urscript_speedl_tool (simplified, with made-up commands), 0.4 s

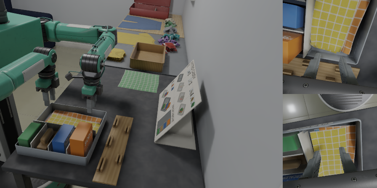R -347 592 812, 0 100 -4, 13 4 99, 40. L -157 588 782, 0 100 -5, 13 5 99, 40. Base. Camera 1523, 6 53 84, 99 -11 0

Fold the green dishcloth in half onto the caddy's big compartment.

right: speedl(in_tool([0.002, 0.015, -0.023, -0.07, -0.01, 0.00]), a=5)
right: rq_move(161)
left: speedl(in_tool([0.000, 0.014, -0.023, -0.11, 0.00, 0.00]), a=5)
left: rq_move(162)
set_base([0.000, 0.000, 0.000])
